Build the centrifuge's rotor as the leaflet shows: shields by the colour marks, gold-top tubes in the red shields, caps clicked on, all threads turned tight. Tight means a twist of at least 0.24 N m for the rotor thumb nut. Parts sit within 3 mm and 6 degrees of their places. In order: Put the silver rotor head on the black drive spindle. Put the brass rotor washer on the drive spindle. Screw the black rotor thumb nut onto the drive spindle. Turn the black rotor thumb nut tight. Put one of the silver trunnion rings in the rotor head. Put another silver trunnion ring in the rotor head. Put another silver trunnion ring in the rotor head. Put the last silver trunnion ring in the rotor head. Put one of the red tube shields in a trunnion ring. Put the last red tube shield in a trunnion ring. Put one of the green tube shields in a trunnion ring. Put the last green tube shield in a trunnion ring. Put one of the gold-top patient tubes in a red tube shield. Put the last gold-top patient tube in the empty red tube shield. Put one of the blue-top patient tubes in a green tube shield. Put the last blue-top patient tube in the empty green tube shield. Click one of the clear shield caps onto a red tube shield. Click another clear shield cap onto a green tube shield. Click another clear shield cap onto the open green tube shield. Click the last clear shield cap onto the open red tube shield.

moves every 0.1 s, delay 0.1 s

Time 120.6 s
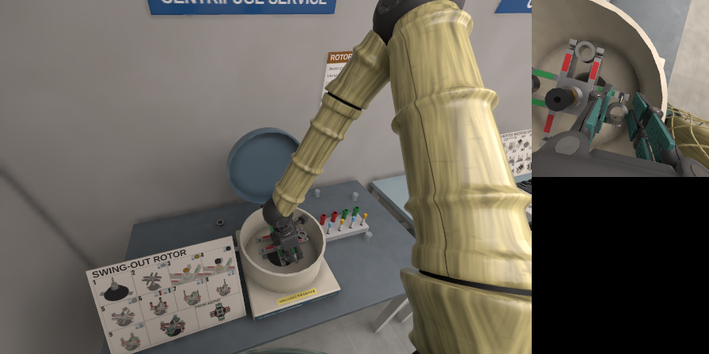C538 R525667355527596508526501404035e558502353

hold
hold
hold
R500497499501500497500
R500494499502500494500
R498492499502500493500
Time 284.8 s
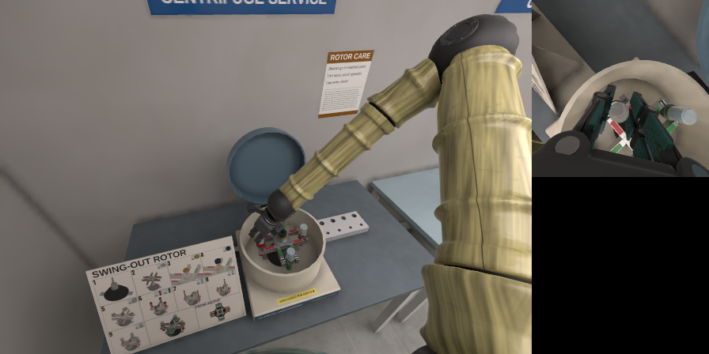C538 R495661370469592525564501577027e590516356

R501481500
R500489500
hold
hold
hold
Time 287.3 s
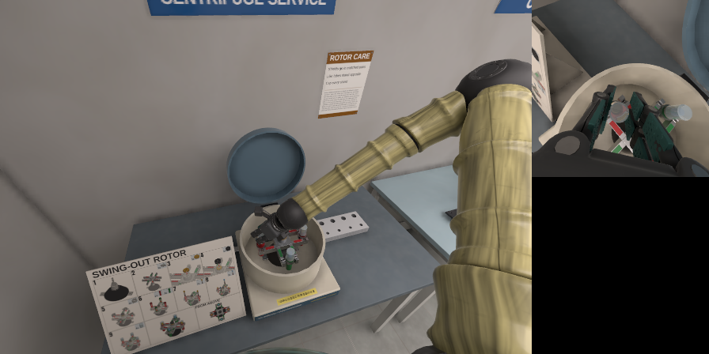C538 R496661369459585533564501577027e610532355

R499502500
R499501501
R498500501
R497500501
hold
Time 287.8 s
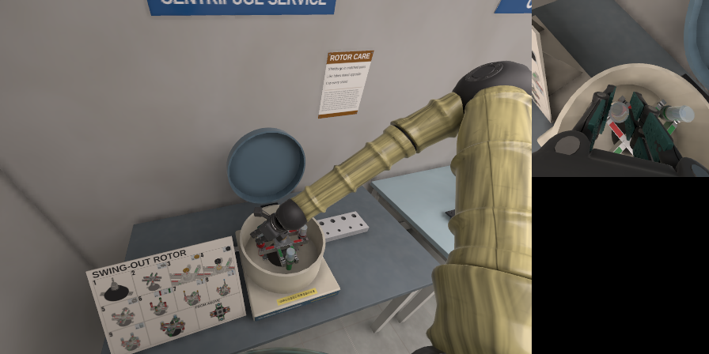C538 R496662369459585533564501577027e610533355

R499501500
R499502500499500498500
R498503501496500495500
R497505501494500493500
R496506500494500493500
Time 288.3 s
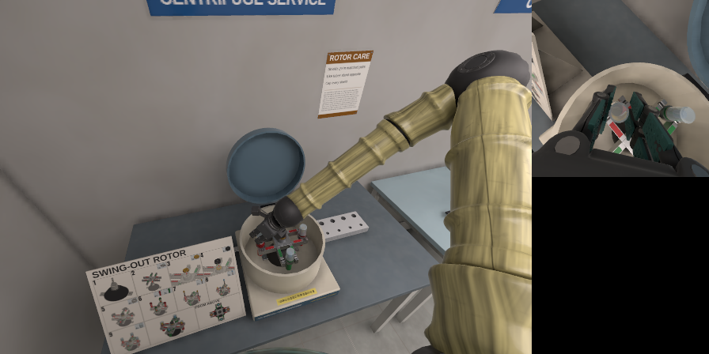C538 R495662370463588530564501577027e604529356

R498507500495500494500
R499506499497500496500
R500506499
R501506499499500500500
hold
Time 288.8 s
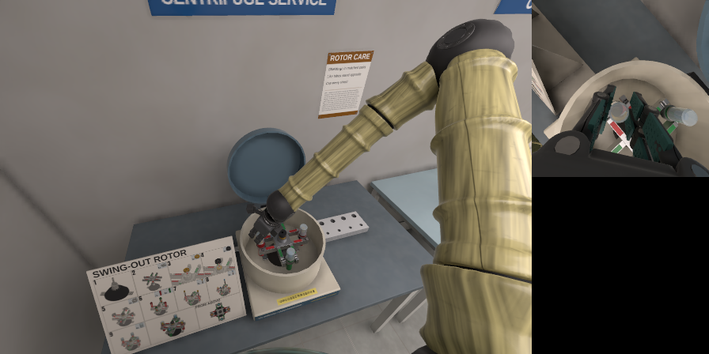C538 R495663370470592526564500577027e590518357

hold
R501496499
R501487499
R500481499
R500481499
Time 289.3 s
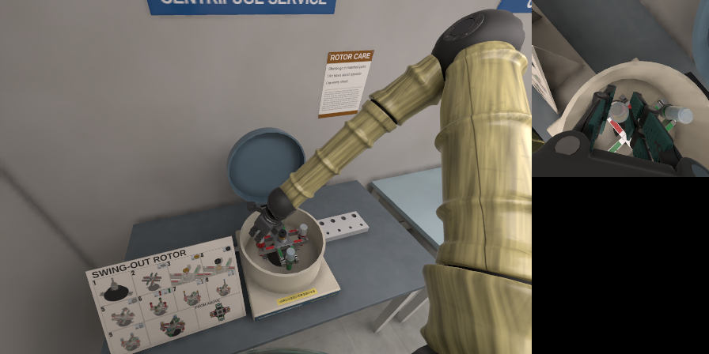C538 R495659370469592525564501577027e590515355

R499489500
hold
hold
hold
hold
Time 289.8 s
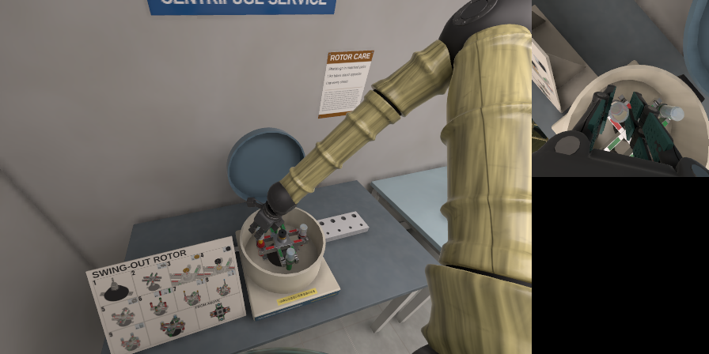C538 R495656370469592525564501577027e588509351

hold
hold
hold
R502505498503500503500
R504510497506500507500
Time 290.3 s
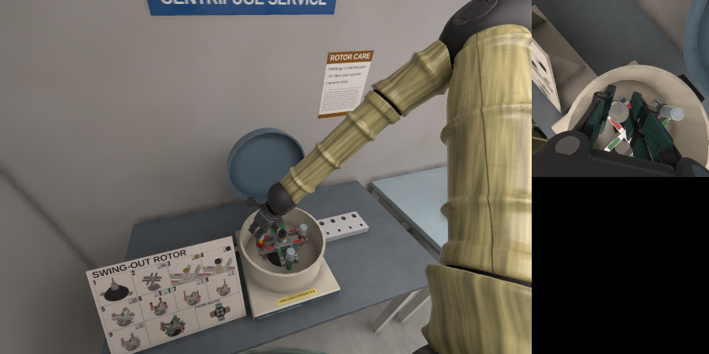C538 R495656370469592525564501577027e589509352

R506513497507500509500
R506512498507500508500
R502507498504500505500
R499501498502500502500
hold
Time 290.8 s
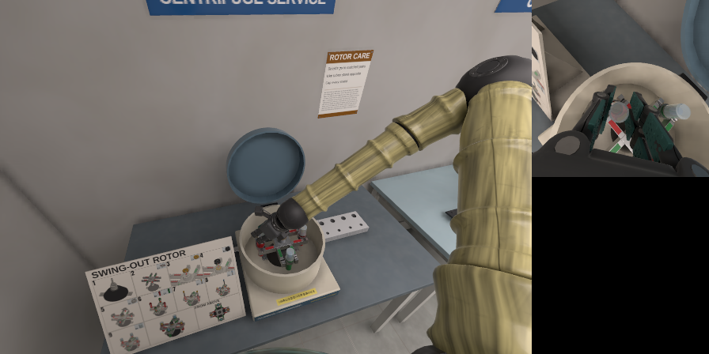C538 R497661368459585533564501577027e609531354

hold
hold
hold
R499500500
hold
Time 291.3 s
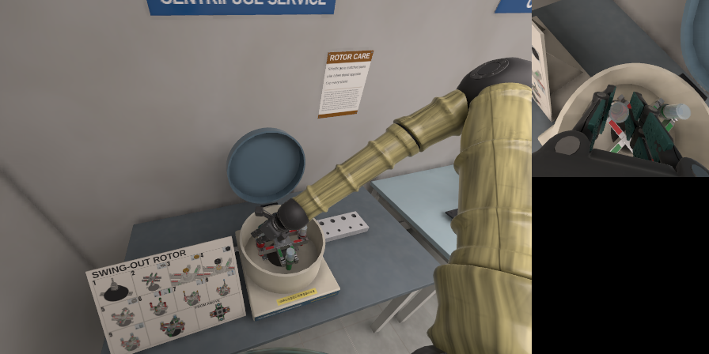C538 R497661369459584534564501577027e610532354

hold
hold
R499502499
R497504499
hold
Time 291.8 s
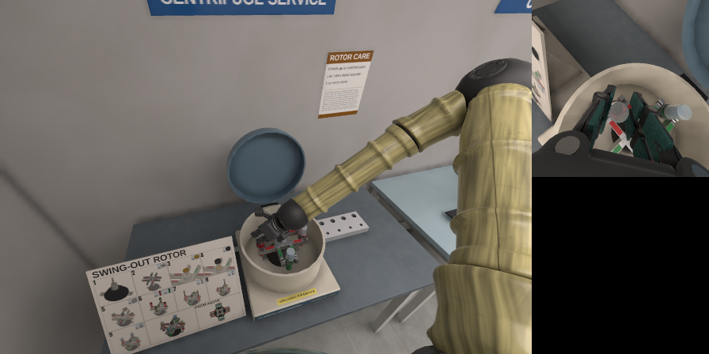C538 R497661368459584534564501577027e610532355

R499502500
R499501500
R499501501
R498501501
R498501501
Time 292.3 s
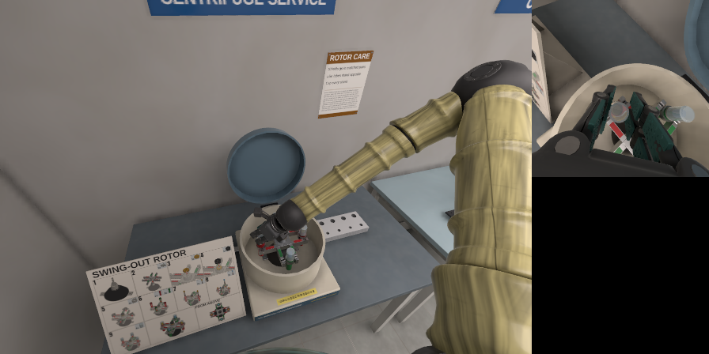C538 R496662369459585534564501577027e609533356

R498501501499500499500
R498502501498500498500
R497504501496500496500
R497505501495500493500
R497507500494500493500
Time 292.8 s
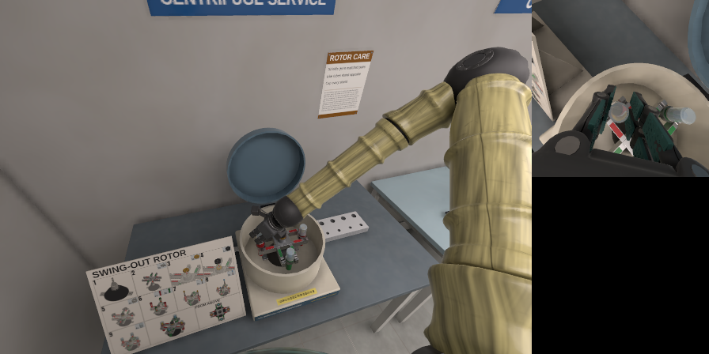C538 R495662370463588530564501577027e603528357

R497507500495500494500
R499507499
R500507499498500499500
hold
hold
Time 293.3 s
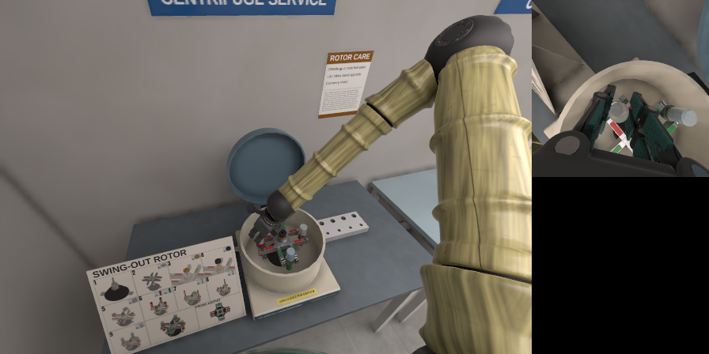C538 R495663370470592525564500577027e589517357

R501497498
R501487498
R500481500e500481488
R500481500e500482488
R500489500e499488493
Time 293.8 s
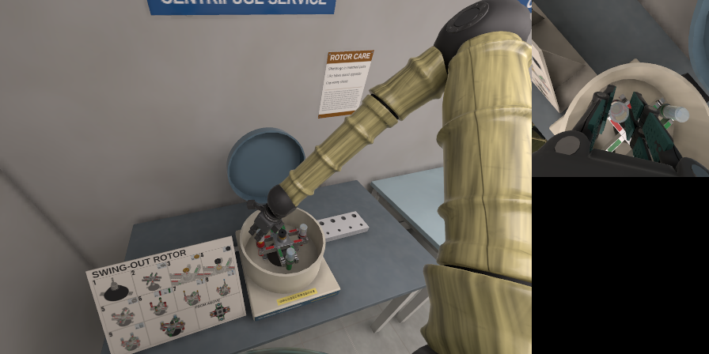C538 R495657370469592524564501577027e588511353

R500496500e498494497
Re500499500
hold
hold
hold
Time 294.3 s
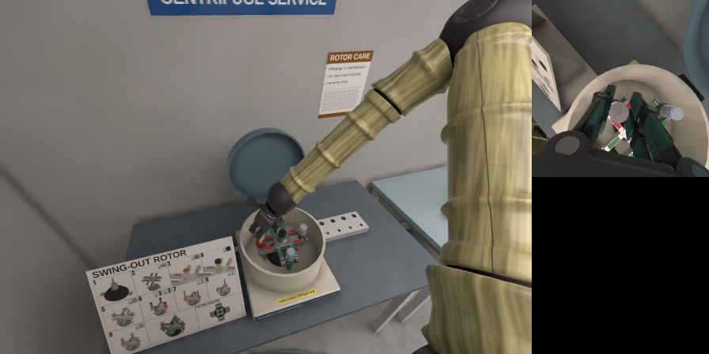C538 R495655370469592524564501577027e588508351

hold
R501506499503500503500
R503512498506500507500
R505513498507500509500
R505511498507500509500
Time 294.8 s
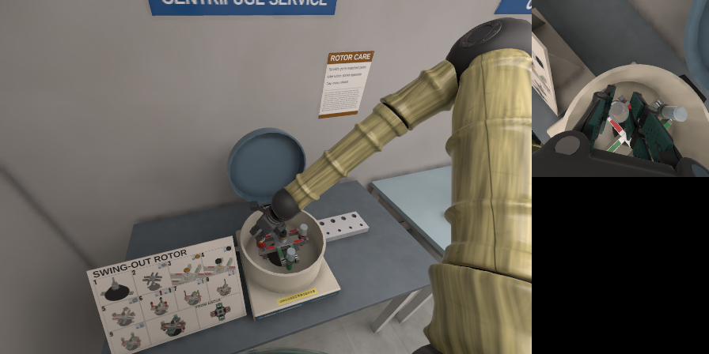C538 R496659369464589529564501577027e597517354

R502506498
R499502498502500502500
hold
R500500499
hold
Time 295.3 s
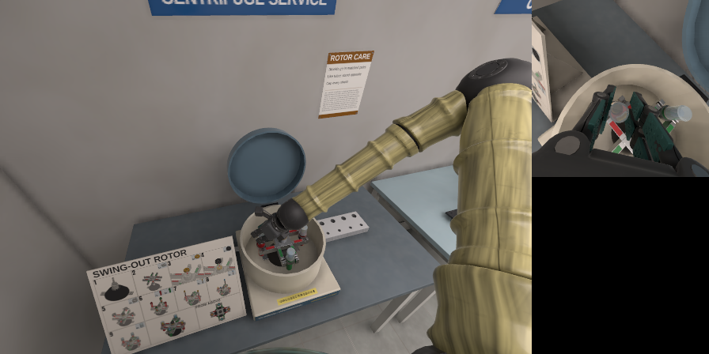C538 R497661369458584534564501577027e611532355

hold
R499499500
hold
hold
hold
